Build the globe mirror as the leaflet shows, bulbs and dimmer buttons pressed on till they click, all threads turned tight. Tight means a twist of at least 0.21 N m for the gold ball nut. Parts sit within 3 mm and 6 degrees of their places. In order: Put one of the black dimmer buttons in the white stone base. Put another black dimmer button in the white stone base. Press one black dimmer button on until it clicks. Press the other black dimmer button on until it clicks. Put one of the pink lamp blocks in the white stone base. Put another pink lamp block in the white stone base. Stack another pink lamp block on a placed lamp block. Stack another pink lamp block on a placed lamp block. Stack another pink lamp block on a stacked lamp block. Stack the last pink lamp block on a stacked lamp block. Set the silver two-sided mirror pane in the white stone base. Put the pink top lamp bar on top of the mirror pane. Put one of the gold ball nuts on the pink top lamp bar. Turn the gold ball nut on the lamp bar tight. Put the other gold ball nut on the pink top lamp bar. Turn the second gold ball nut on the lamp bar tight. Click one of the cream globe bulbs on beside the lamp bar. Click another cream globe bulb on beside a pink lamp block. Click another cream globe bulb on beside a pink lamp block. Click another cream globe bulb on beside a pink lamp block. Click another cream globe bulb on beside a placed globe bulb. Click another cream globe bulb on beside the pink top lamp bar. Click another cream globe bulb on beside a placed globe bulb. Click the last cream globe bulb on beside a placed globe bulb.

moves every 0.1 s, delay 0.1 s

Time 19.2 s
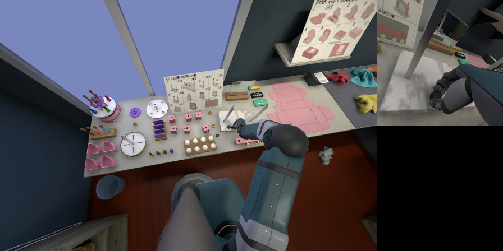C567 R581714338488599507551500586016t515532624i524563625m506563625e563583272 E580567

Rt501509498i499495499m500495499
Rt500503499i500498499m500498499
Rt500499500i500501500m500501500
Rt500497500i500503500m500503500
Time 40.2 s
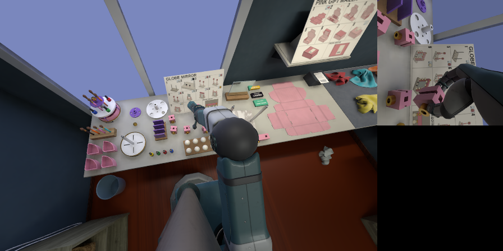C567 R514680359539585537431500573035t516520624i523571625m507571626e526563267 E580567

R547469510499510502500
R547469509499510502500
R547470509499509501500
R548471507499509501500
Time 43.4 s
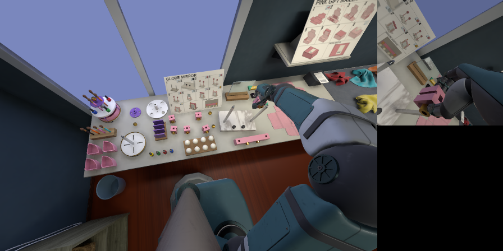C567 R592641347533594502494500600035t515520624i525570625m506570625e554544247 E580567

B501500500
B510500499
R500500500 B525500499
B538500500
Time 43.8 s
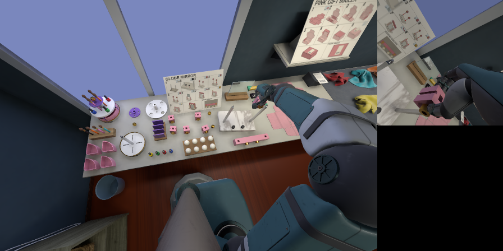C567 R593640347534594502494500600035t515520624i525570625m506570625e554544247 E580567

B543500500
B539500500
B526500500
hold
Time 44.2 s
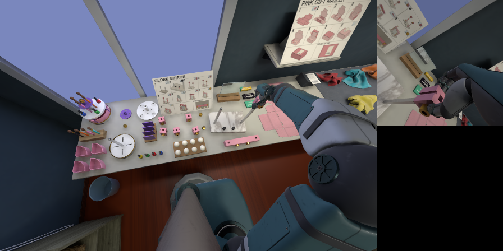C567 R592641347533594502494500600035t515520624i525570625m506570625e553544247 E580567

hold
R494506499500501501500 B500500500
R496516500499501502500
R500519501
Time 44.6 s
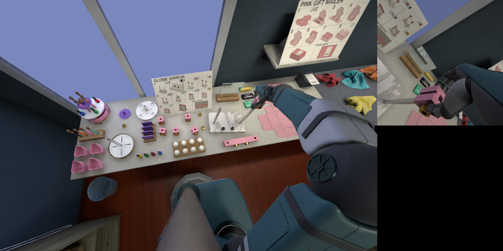C567 R591644347532595501495501600035t515520624i525570625m506570625e554545249 E580567

R499516501
R497514499
R499512499
R501508500
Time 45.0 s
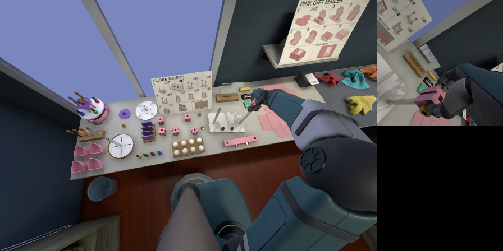C567 R591650348532595501495501600035t515520624i525570625m506570625e555547251 E580567

hold
hold
R500499499t501511498i499495499m500495499
R500501499
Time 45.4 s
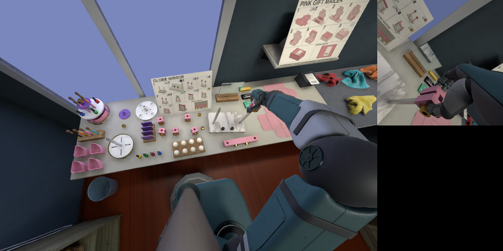C567 R591651348532595501495501600035t515520624i525570625m506570625e555548252 E580567

R500509500
R500519500
R500528500
R500534499
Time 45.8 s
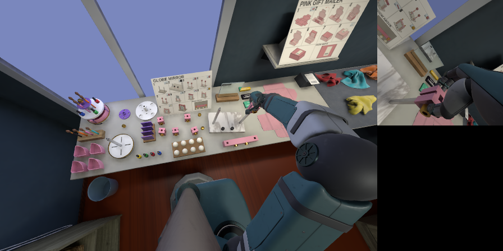C567 R591657348532595501495501600035t515520624i524570625m506570625e556550253 E580567

R499541499
R499545500
R499546500
R499546499
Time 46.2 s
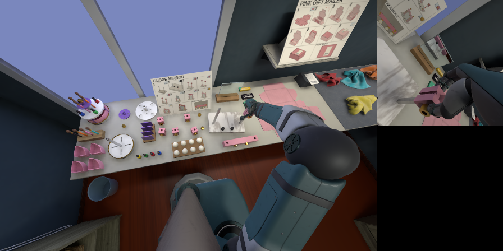C567 R591677348532595501495501600035t515520624i524570625m506570625e559561262 E580567

R499546499
R499545500
R499540500
R499534500
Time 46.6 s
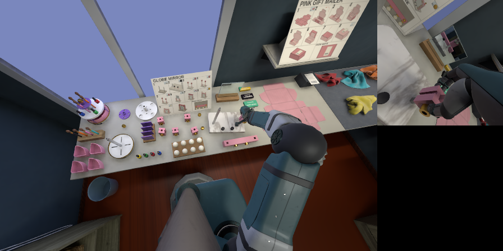C567 R591694348532595500495501600035t515520624i524570625m506570625e561571268 E580567

R499526500
R499517500
R499508500
hold
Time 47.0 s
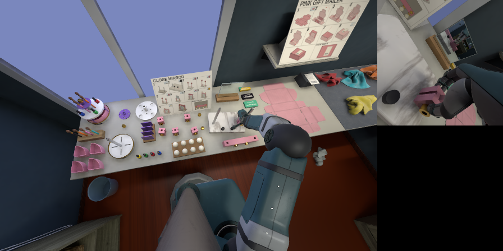C567 R591704348532595501495501600035t515520624i524570625m506570625e562580271 E580567

hold
R500500500t502508499i500496499m500496499
Rt501503500i500499500m500499500
Rt500499500i500501500m500501500
Rt500497500i500503500m500503500
Rt500495500i500505500m500505500
Rt500490500i500511500m500511500
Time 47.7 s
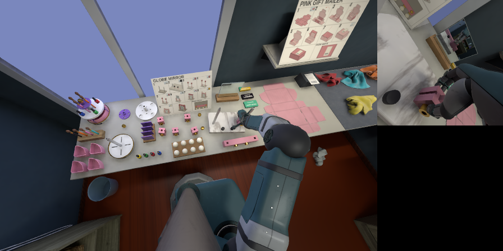C567 R591705348532595501495501600040t515517624i524573625m506573625e562581272 E580567

Rt500494500i500509500m500509500
Rt500498500
hold
hold
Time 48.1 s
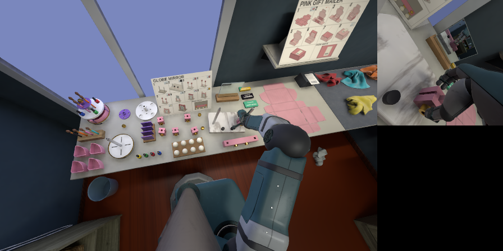C567 R591705348532595501495501600056t515511624i524582625m507582625e562581272 E580567

R499498500
R498489500
R494479501500499500500
R484472506500498501500
R473471511500497502500
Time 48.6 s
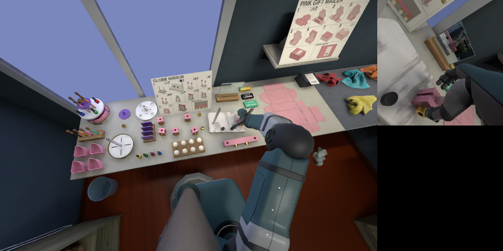C567 R590700348532595501494501600056t515511624i524582625m506582625e561577270 E580567

R463476517500496503500
R457482520500496503500
R454483522500496504500
R453484522500496504500
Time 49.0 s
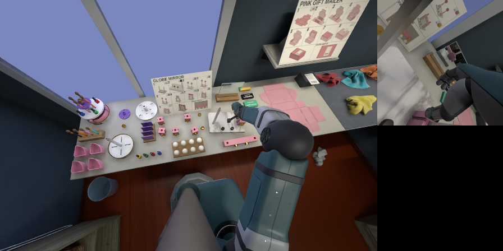C567 R575689355528596503489501599056t515511624i524582625m506582625e553571270 E580567

R453484522500496504500
R453484522500496504500
R452486521500496504500
R451489519500496504500
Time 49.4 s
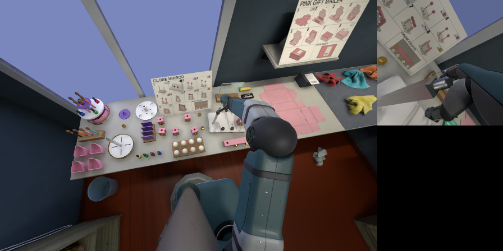C567 R552682365522598504482500598056t515511624i524582625m506583625e542570271 E580567

R449496515500496504500
R449506510500496504500
R453519501499497503500
R458529493499497503500
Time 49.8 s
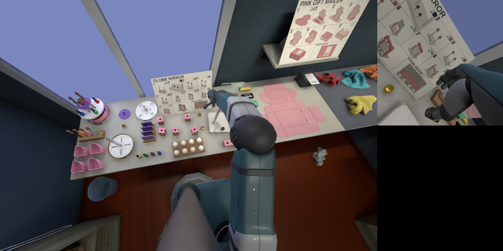C567 R533681371517598504477500597056t515511624i524582625m506583625e535573273 E580567

R464535487500498503500
R470537485500498503500
R477530487
R484520491500499501500
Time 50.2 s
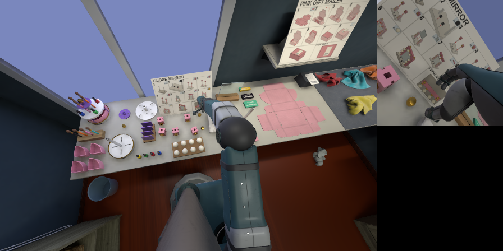C567 R517695366513599504474500596056t515511624i524583625m506583625e528580276 E580567

R492510495
hold
R499500499500500500500
hold
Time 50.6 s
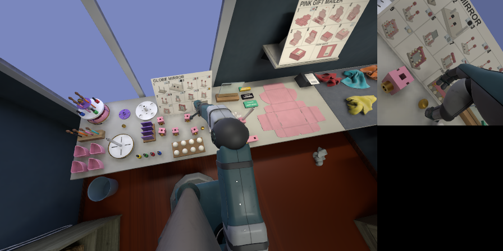C567 R513701363512599504472500596056t515511624i524583625m506583625e525583276 E580567

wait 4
R499500500
hold
hold
hold
B497500500
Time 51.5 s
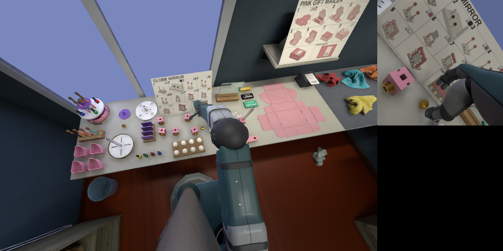C567 R513701363512599504472500596056t515511624i524583625m506583625e525583276 E580567

B489500500
B478500500
B466500500
B456500500
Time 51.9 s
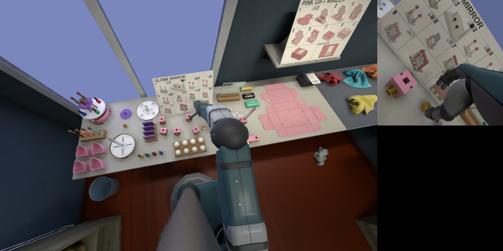C567 R512701363511599504472500596056t515511624i524583625m506583625e524583276 E580567

B448500500
B441500500
B437500500
B436500500
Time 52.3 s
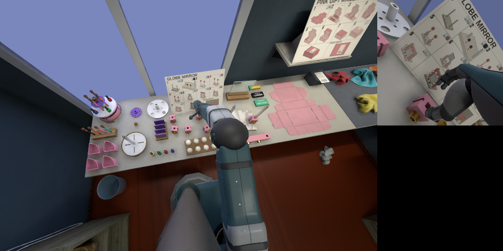C567 R512701363512599504472500596056t515511624i524583625m506583625e525583276 E580567

B436500500
B439500500
B444500500
B451500501
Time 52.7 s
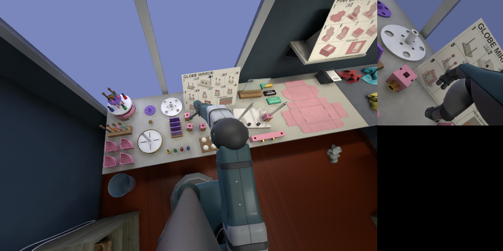C567 R513701363512599504472500596056t515511624i524583625m506583625e525583277 E580567

B460500500
B471500500
B482500500
hold
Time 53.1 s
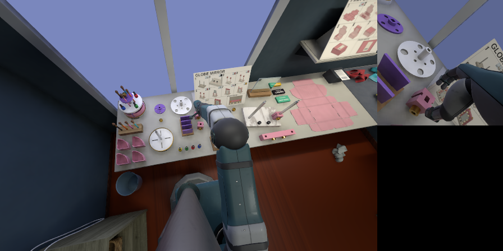C567 R513701364512599504472500596056t515511624i524583625m506583625e525583276 E580567

hold
R502501500t500499500 B500500500
R502507499m500501500
R501514499500501500500
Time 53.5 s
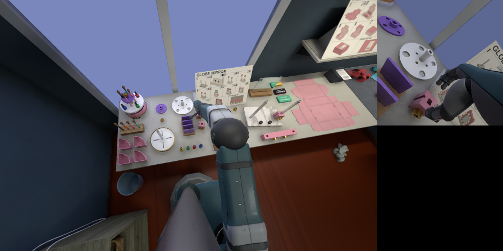C567 R513702363512599504473500596056t515511624i524583625m506583625e525584277 E580567

R503518500
R504518500
R501516499
R500513499
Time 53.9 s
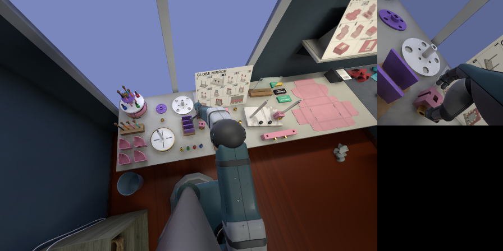C567 R514709363512599503473500596057t515511624i524583625m507583625e525590278 E580567

R501508500
R501503500
hold
hold
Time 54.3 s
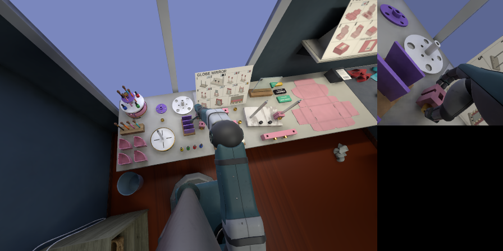C567 R514712363512599503473500596057t515511624i524583625m507583625e526592279 E580567

Rt500505500i499495500m500495500
hold
Rt500505500i500495500m500495500
Rt500504500i500495500m500495500
Rt500504500i500495500m500495500
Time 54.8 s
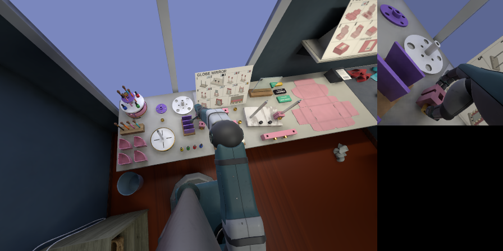C567 R514712363512599503473500596048t515515624i524578625m506579625e526591279 E580567

Rt500504500i500495500m500495500
Rt500504500i500495500m500495500
Rt500504500i500495500m500495500
Rt499500500i500499500m500499500
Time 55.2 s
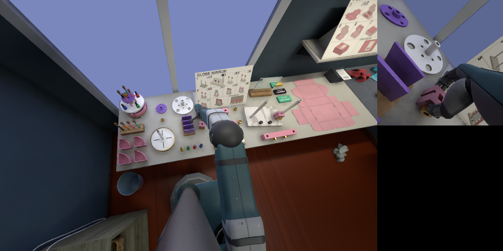C567 R514712363512599503473500596038t515519624i524572626m506573626e526591279 E580567

Rt500504499i500498499m500499499
Rt501509499i500497499m500497499
Rt501512498i499495499m500495498
R499500499501496497500
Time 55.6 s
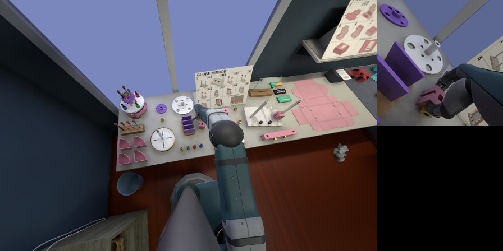C567 R514712363512599503473500596037t515519624i524571625m507572625e526591279 E580567

R499500498503487491500t501511498i499494499m500494498
R498501496507478484500
R498503494512471478500
R498503493514472477500
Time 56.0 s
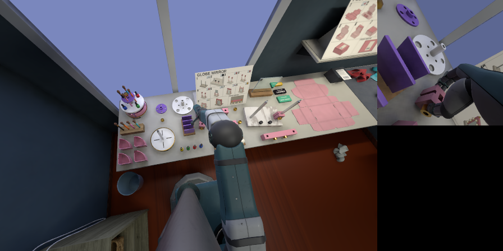C567 R514712363526595516451499587035t515521624i524571625m507571625e524591279 E580567

R499504494514478481500
R500498496511486487500
R501487498505493494500
R501473500
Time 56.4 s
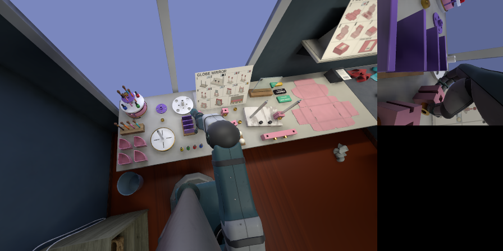C567 R514712362540582541429500570035t515521624i524571625m507571625e523590278 E580567

R503463500500500500500
R509460499500502501500
R517460499499504501500
R526462499498506501500
